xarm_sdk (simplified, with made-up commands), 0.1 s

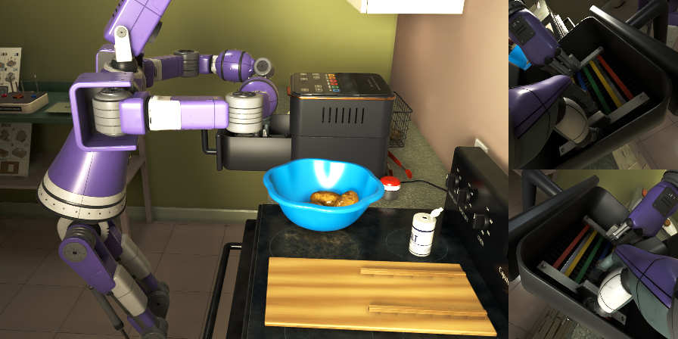R 446 128 99, 0 -19 -98, 20 96 -19, 18, tips 15 30 124, 24 64 125, 6 63 125, -10 40 63. L 482 294 99, 7 17 -98, 22 96 18, 17, tips 14 -31 124, 23 -63 125, 7 -63 125, -10 -41 62. Base. Camera 208 -1348 693, 14 90 -41, 99 -15 0
right.set_servo_cartesian([446.4, 128.4, 99.2, -169.2, 2.4, 168.9])
right.set_gripper_position(161)
right.move_thumb(14.6, 30.5, 124.2)
right.move_index(23.6, 63.9, 125.5)
right.move_middle(6.5, 63.4, 125.2)
right.move_ring(-9.8, 40.2, 63.4)
left.set_servo_cartesian([482.3, 293.6, 98.6, 169.3, 1.5, 166.9])
left.set_gripper_position(153)
left.move_thumb(14.4, -30.7, 124.4)
left.move_index(23.1, -62.7, 125.0)
left.move_middle(6.8, -63.1, 125.0)
left.move_ring(-10.0, -41.4, 62.0)
base.move(0.0, 0.0, 0.0)

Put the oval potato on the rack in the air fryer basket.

right.set_servo_cartesian([446.5, 128.6, 99.9, -169.2, 2.5, 168.9])
right.set_gripper_position(153)
right.move_thumb(14.9, 30.5, 124.2)
right.move_index(23.6, 63.6, 125.4)
right.move_middle(6.5, 63.3, 125.0)
right.move_ring(-9.8, 40.4, 65.1)
left.set_servo_cartesian([482.3, 293.6, 99.7, 169.4, 1.5, 166.9])
left.set_gripper_position(150)
left.move_thumb(14.4, -30.4, 124.5)
left.move_index(23.1, -62.5, 125.1)
left.move_middle(6.8, -63.3, 125.1)
left.move_ring(-10.0, -40.8, 65.1)
base.move(0.1, -0.1, 0.0)
